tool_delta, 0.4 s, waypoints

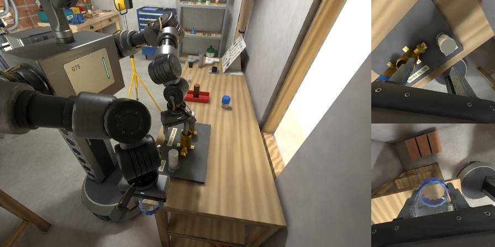R -83 475 202, 0 100 0, -99 0 16, 58. L -22 498 495, -1 100 0, -89 0 -45, 76. Base. Camera 692, 2 66 75, 100 -4 0

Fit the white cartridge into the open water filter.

R500500500500500500489 L539531528501501502500 B500500500
